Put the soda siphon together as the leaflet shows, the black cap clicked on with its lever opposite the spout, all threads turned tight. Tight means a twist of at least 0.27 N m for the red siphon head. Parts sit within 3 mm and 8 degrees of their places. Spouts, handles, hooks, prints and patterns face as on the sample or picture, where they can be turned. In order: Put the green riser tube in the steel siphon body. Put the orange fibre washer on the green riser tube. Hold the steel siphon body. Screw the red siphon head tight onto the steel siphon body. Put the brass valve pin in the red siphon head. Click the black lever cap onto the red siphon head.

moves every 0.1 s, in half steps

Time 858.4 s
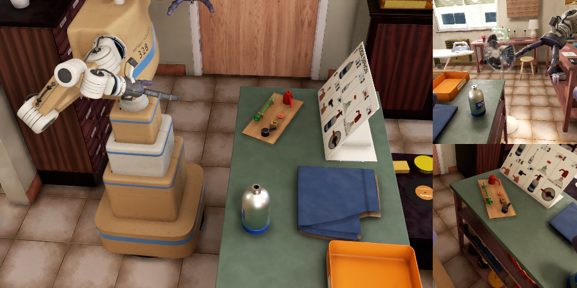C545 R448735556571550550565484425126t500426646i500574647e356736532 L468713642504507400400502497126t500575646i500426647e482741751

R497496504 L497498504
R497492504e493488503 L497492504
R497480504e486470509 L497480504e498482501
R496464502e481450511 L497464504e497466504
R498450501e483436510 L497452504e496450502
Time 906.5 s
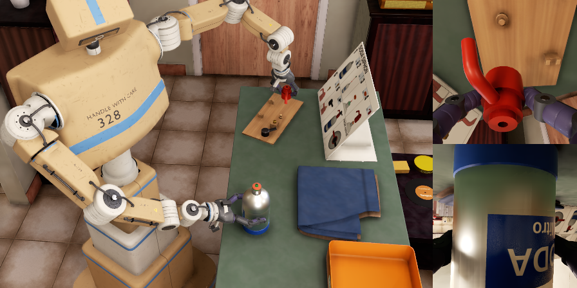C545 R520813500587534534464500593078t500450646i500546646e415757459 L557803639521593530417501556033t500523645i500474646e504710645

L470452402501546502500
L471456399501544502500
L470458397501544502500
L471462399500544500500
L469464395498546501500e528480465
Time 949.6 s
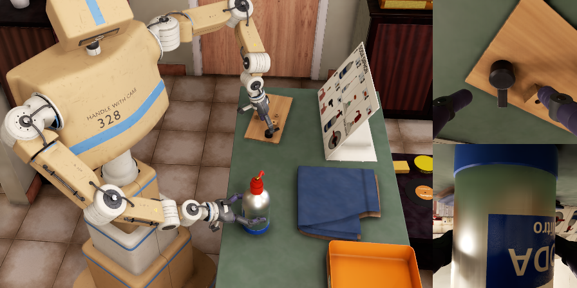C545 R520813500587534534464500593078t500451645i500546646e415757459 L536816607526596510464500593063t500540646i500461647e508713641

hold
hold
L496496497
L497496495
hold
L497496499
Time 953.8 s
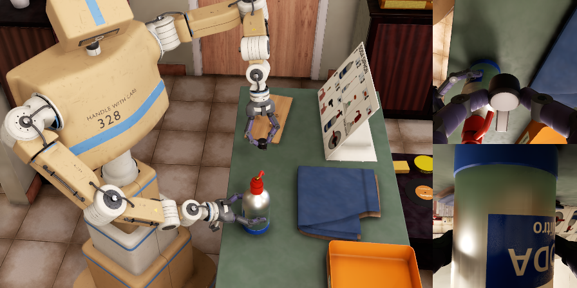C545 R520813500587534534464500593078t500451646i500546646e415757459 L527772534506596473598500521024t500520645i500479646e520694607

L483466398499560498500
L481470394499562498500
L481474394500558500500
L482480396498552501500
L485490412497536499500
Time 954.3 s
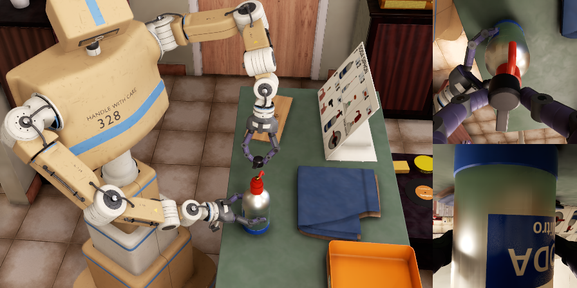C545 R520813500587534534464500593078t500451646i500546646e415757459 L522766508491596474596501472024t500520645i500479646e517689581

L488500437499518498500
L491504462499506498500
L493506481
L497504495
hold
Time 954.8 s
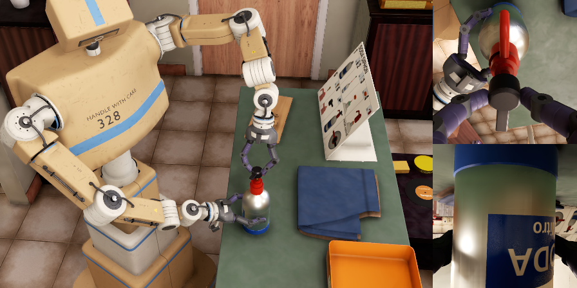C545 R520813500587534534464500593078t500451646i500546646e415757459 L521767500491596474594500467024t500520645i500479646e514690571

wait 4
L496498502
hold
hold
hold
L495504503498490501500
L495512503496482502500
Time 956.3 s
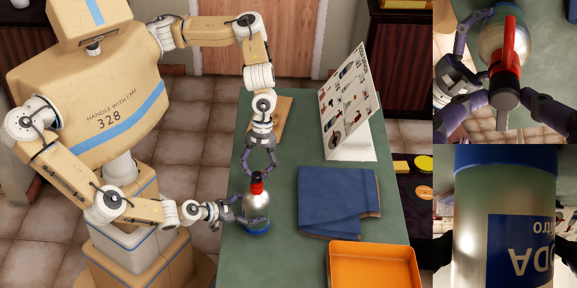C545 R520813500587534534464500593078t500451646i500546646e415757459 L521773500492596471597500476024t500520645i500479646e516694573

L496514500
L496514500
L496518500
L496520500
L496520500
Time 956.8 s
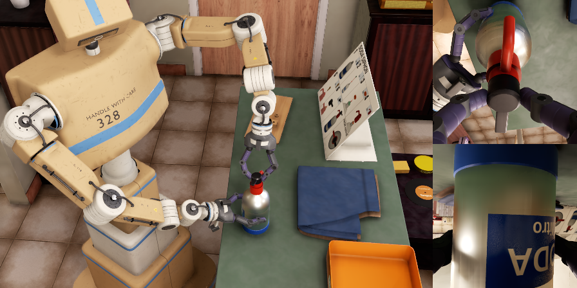C545 R520813501587534534464500593078t500450646i500546646e415757460 L521775500493595470597500476024t500520644i500479646e516695573

hold
hold
L496514500
L496508502
L496502502
L497496504
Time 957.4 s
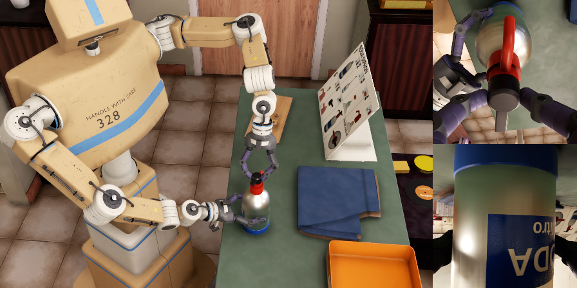C545 R520813500587534534464499593078t500451646i500546646e415757460 L521774500492595471597500476024t500520644i500479646e516695573

L497492504
L495492504
L495492503
hold
hold
R495496498t500522498i500468494 L496496500t500482493i500527488
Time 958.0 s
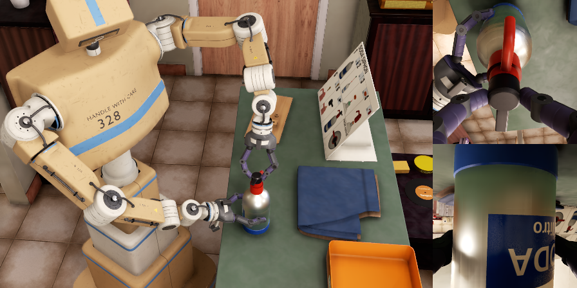C545 R520813500588534534464500593078t500451646i500546646e415757459 L521774501492596471597500476024t500520645i500479646e516694573

Rt500501500i500500501 L496498500t500501500i500501500
R495496498t500498500i500502500 Lt500502500i500498500
Rt500496500i500503500 Lt500504500i500496500
R493496499t500491500i500509500 L498494501t500510500i500489500
R490496498t500478499i500522499 L498490501t500517501i500483500
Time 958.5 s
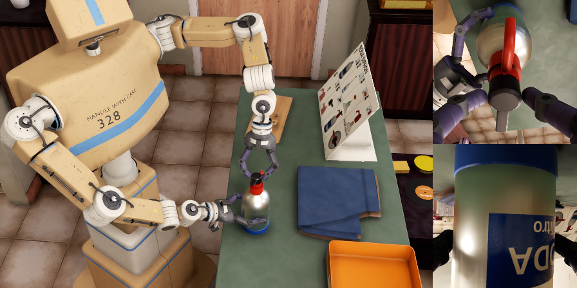C545 R520813500587534534464500593089t500445646i500551647e415757459 L521774500492595471597500476036t500526645i500474646e516694573

R484492494t500481500i500520500 L496480502t500513501i500487500
R476486491t500490500 L495468503t500506500i500493500
R460474485i500504500 L493448510t500501500e494466505
R447466481 L491430519
R438460476t500501500 L487422533
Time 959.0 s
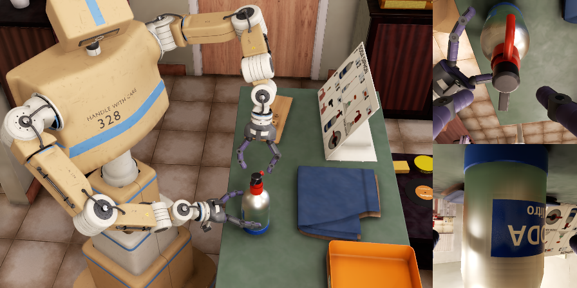C545 R512809497588534534464500593126t500428646i500571646e410755449 L521764502493595471597500476060t500538646i500462647e515688576

R434460476 L485424543
R434460478 L486444537
R438460476 L491464524
R445466477 L494484511
R454472482
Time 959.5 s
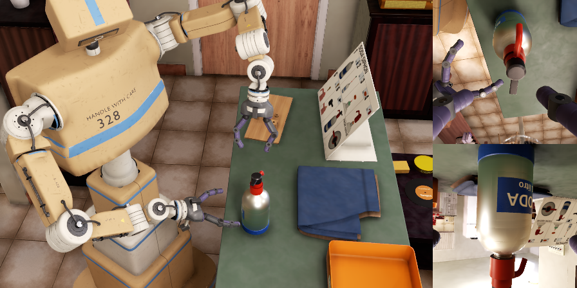C545 R497800491587535534464500593125t500429646i500571646e398750433 L518752510493595471597500476060t500538646i500462647e515682584

R472482491 L496498502
R485488496
hold
hold
hold
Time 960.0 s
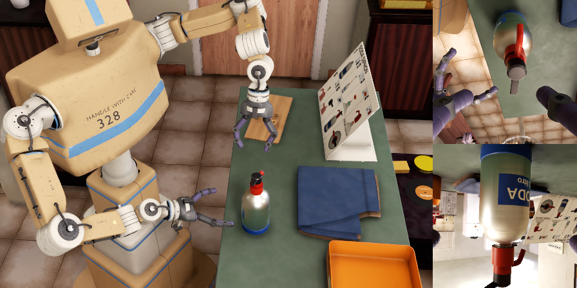C545 R493797490587534534464500593125t500429646i500571646e394749430 L518752510492596471597500476060t500538646i500462647e515682584

hold
hold
hold
hold
hold
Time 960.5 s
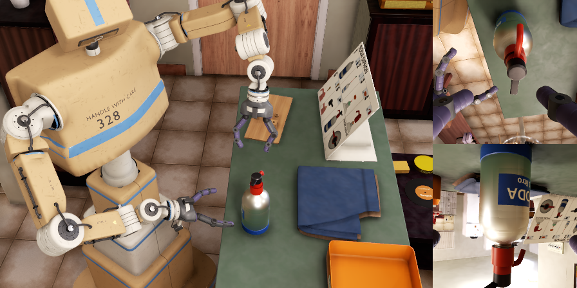C545 R493797490587534534464500593125t500429646i500571646e394749430 L518752510492596471597500476060t500538646i500462647e515682584

hold
hold
hold
R498498501
done
